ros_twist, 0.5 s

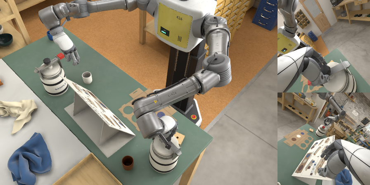R 650 -245 1184, 0 1 -100, 18 98 1, 35, tips 14 26 134, 25 77 136, 7 76 136, -11 43 71. L 654 360 1103, -1 -2 -100, 100 -3 0, 31, tips 15 -27 134, 25 -74 136, 6 -74 135, -11 -47 60. Base. Camera 1134 614 2046, -48 -42 -77, -65 76 0

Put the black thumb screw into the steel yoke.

right_twist: {linear: {x: 0.000, y: 0.001, z: 0.000}, angular: {x: 0.00, y: 0.00, z: 0.00}}
right_gripper: {position: 0.035}
right_thumb: {thumb_x: 0.000, thumb_y: 0.000, thumb_z: 0.000}
right_index: {index_x: 0.000, index_y: 0.000, index_z: 0.000}
right_middle: {middle_x: 0.000, middle_y: 0.000, middle_z: 0.000}
right_ring: {ring_x: 0.000, ring_y: 0.000, ring_z: 0.000}
left_twist: {linear: {x: -0.001, y: 0.001, z: 0.000}, angular: {x: 0.00, y: -0.01, z: -0.18}}
left_gripper: {position: 0.034}
left_thumb: {thumb_x: -0.007, thumb_y: 0.033, thumb_z: 0.007}
left_index: {index_x: 0.003, index_y: -0.028, index_z: 0.006}
left_middle: {middle_x: -0.001, middle_y: -0.018, middle_z: 0.004}
left_ring: {ring_x: 0.000, ring_y: 0.000, ring_z: 0.000}
cmd_vel: {linear: {x: 0.000, y: 0.000}, angular: {z: 0.002}}
